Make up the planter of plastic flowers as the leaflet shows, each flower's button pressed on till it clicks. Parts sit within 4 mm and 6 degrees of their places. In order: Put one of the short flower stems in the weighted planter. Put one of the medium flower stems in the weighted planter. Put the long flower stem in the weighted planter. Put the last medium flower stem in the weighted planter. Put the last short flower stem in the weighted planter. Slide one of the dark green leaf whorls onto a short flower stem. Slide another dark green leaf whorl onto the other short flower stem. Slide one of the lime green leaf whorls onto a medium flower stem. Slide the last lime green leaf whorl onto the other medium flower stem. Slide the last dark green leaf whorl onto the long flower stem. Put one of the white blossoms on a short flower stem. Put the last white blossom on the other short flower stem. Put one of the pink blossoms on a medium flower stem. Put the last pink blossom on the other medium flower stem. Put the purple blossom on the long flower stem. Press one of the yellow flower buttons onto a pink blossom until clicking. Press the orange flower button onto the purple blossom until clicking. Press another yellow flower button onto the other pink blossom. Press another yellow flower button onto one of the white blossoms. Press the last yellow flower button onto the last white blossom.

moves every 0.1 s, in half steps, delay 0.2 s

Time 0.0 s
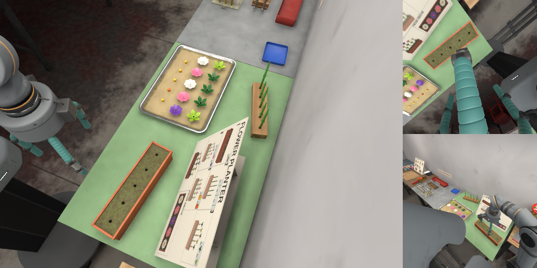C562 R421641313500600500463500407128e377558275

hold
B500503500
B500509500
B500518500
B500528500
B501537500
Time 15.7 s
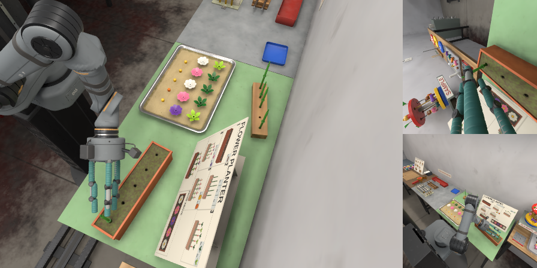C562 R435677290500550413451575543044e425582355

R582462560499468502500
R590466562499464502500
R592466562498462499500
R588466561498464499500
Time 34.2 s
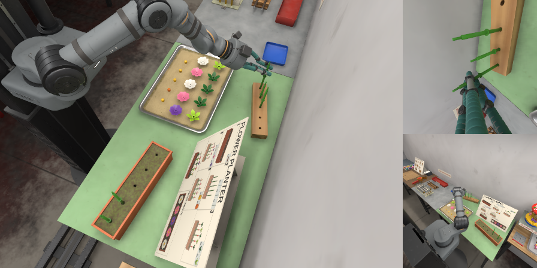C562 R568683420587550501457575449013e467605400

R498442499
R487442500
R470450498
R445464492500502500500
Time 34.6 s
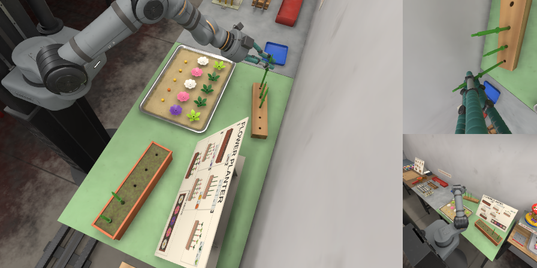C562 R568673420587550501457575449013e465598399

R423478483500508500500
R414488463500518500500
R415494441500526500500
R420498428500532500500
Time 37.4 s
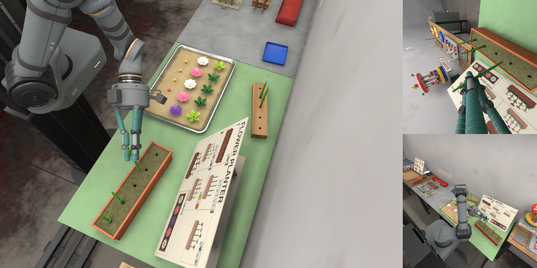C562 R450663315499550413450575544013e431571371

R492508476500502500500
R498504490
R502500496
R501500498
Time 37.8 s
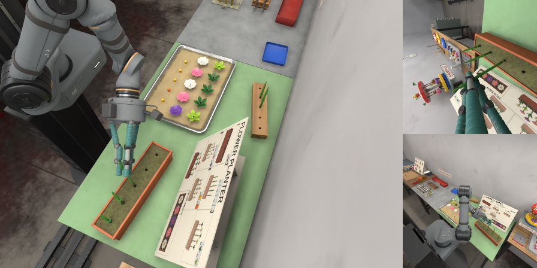C562 R448665308496550413452575545013e432573367

hold
hold
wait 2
R500510500
R500520500499500497500
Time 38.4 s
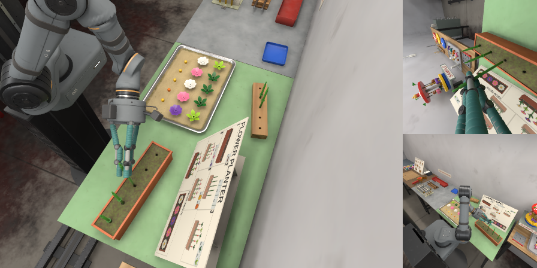C562 R448665308496550413452575545013e432573367

R500524500
R500524500
R500530500
R500536500
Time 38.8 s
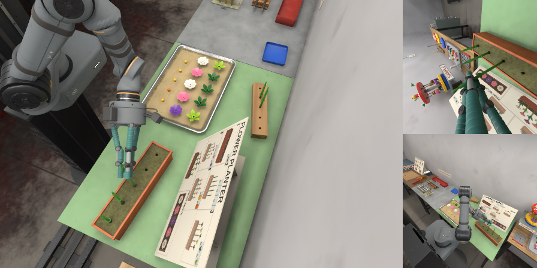C562 R448669308497549413452576545013e435575368

R500532500e511526505
R502522501e504520502
R500510500
R500504500
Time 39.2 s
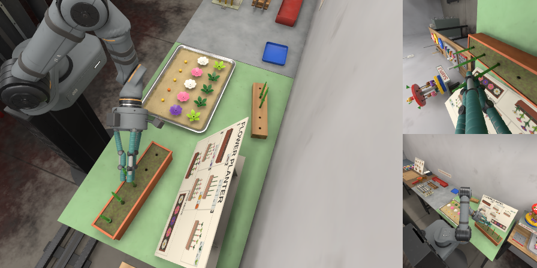C562 R448676308497549413452576545013e439582369

hold
hold
R500504500502500501522
hold
hold
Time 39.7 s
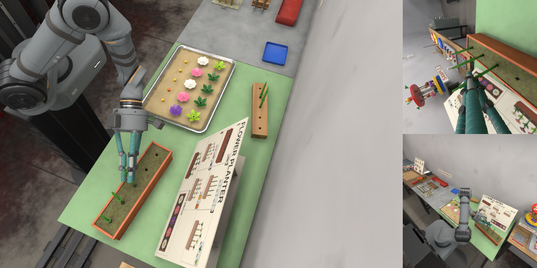C562 R448676308497549413452576544013e439582369

hold
hold
hold
hold
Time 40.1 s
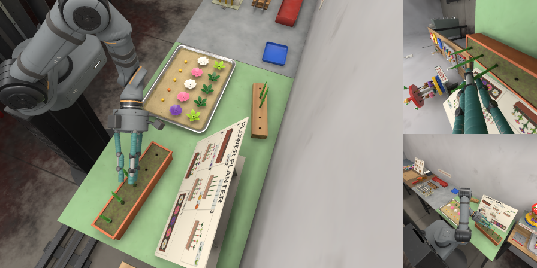C562 R448677308497549413452575545035e439582369

hold
hold
hold
R500492513
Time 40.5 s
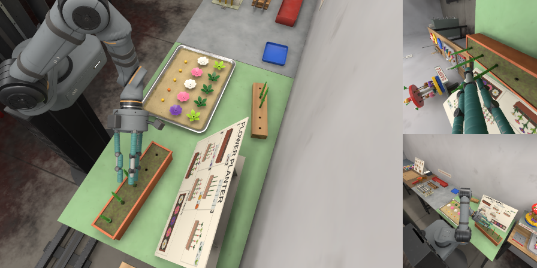C562 R448677308497550413452575545035e439582369

R502484528500500500509
R510476550500496500500
R521474565500492500500
R540482567498482499500
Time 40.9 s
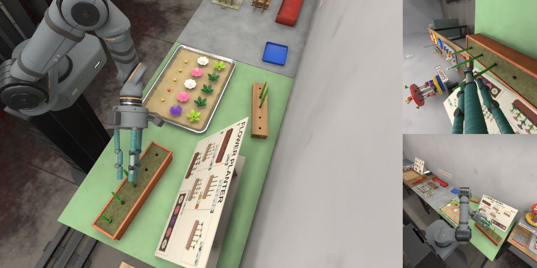C562 R448675312497550413452575545037e438579373

R559496561497474501500
R572504557499468502500
R578508558500464500500e493506530
R580508559500462500500
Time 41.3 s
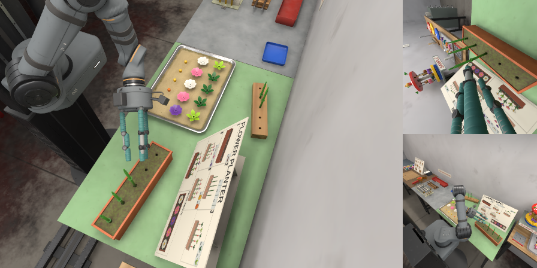C562 R456672325508549413447576538044e437578381

R578506558500462500500
R580508559500464500500
R579510561500464500500
R579508561502462501500
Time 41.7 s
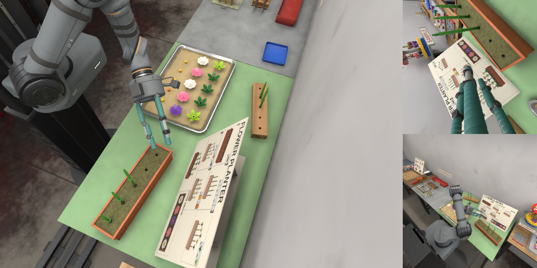C562 R476673339534549420437576520044e438581389

R579506561503460499500
R577506560501462498500
R577508560500462500500
R579508561500462500500
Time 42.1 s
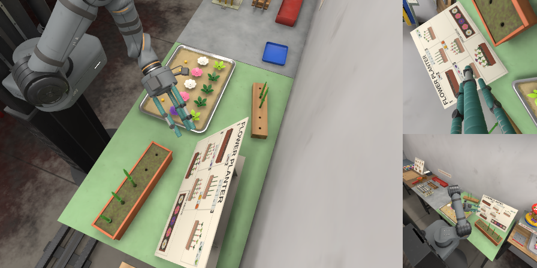C562 R493675352554549432434575502044e439583392

R577508560502462501500
R576506561503462499500
R576506561503460499500
R577508560500460500500
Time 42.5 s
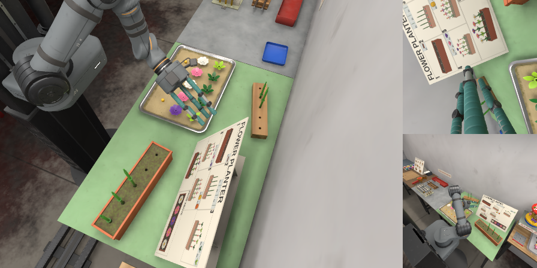C562 R510677365570550449436575484044e443585391

R576508559500462500500
R576506561503462499500
R576506561502462501500
R576508559502462501500
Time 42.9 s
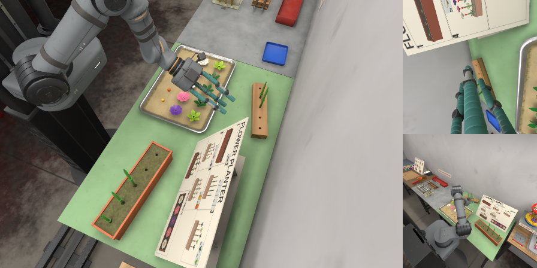C562 R527679379582549471443575466044e448588389

R574508558502462501500
R567510545500468500500
R558512532501478498500
R543512517503486499500
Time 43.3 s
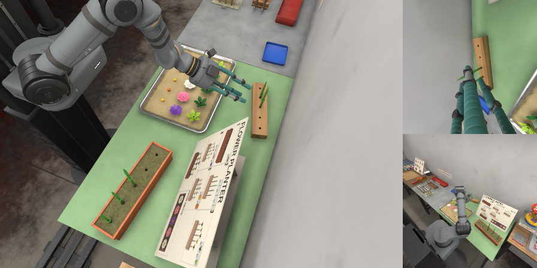C562 R543681392586550493453575453044e455592385

R524510506
R510504498
R504502500
hold
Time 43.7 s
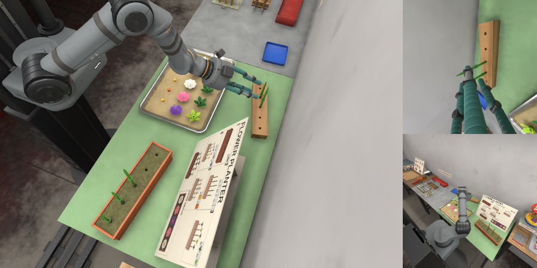C562 R551683395587550501457575449044e458596384

R501500498
hold
hold
hold
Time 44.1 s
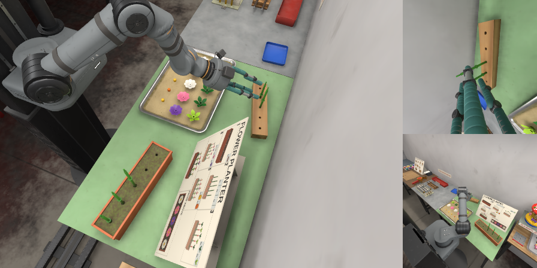C562 R552683395587550501458575449044e459596383

hold
R507504499
R518510500
R534520499
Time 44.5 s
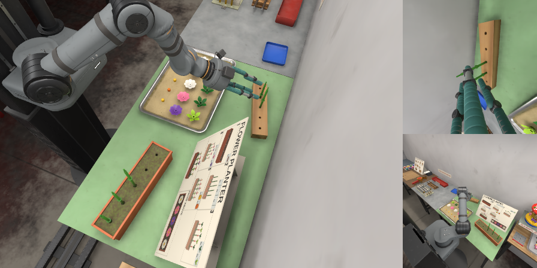C562 R552683395587550501458575450044e459596383

R545528500
R546526499
R538522499
R527514500
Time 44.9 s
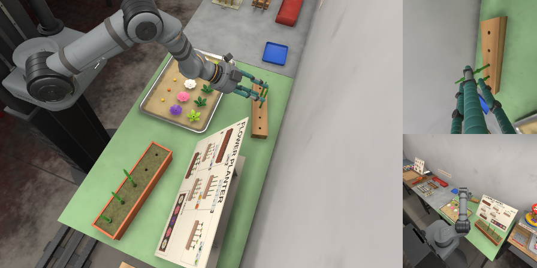C562 R560688395587550501457575450044e463601384

R515510501
R506504501
hold
R500498500
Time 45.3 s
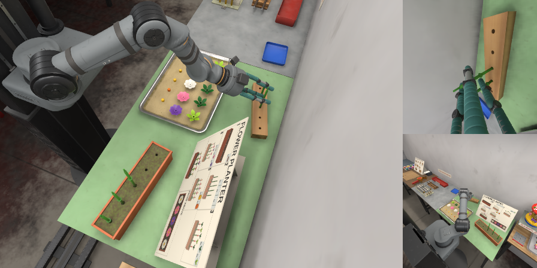C562 R565691395587550501457575450044e468606384

R500500500500500500464
hold
R500500500
hold
hold
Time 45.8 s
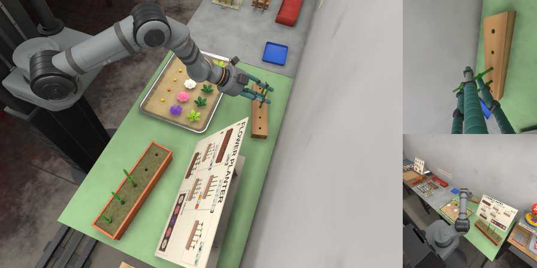C562 R565691395587550501457575449036e468606384

hold
hold
hold
hold
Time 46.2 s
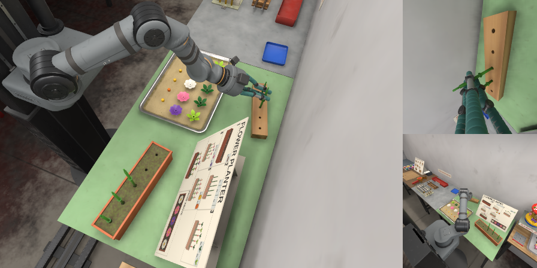C562 R565691395587550501458575450014e468606384

hold
R501486498
R501470498
R500452500
R497440501
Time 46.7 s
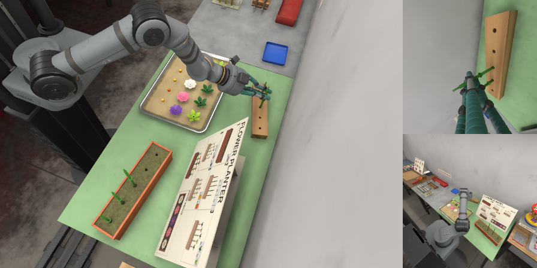C562 R565688395587550501458575450013e467604383

R487442500
R471450499
R443464493500504500500
R418476485500510500500
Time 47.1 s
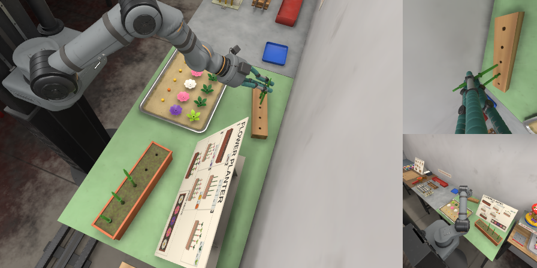C562 R562676395587550501458575449013e462594382

R410486470500520500500
R413494455500532500500
R419500447499538502500
R425502444497540501500
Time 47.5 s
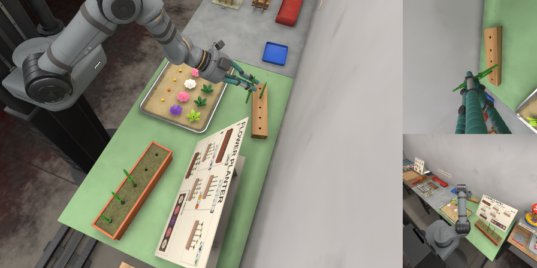C562 R543672389586550490452576456013e451585384

R427500445497540501500
R427498445500540500500
R427500445500540500500
R424500446497540501500
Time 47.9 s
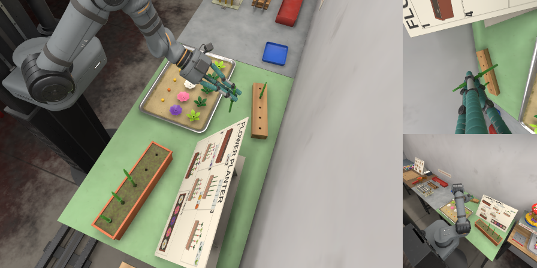C562 R529671379581550469442575469013e447582388

R424500446497540501500
R424498446499540502500
R424498446499540502500
R423500448498540499500
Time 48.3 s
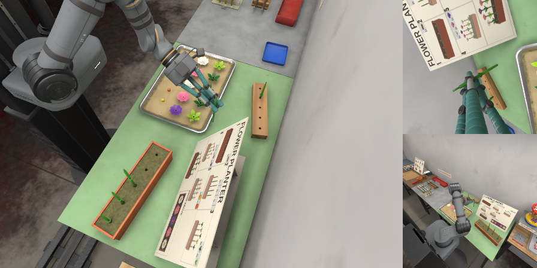C562 R513671367569550448435575487013e443580392

R423500448498540499500
R425498448499538502500
R424498446499540502500
R423498448498540499500
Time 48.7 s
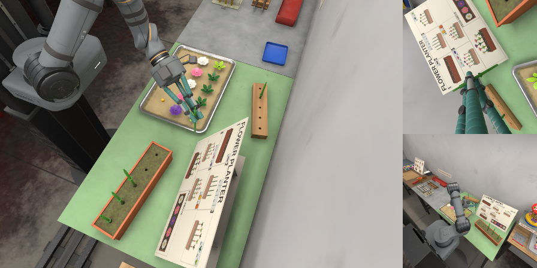C562 R496670356552550431434575505013e442578394

R423498448498538499500
R423498448499538502500
R422498447499540502500
R423500448499540502500
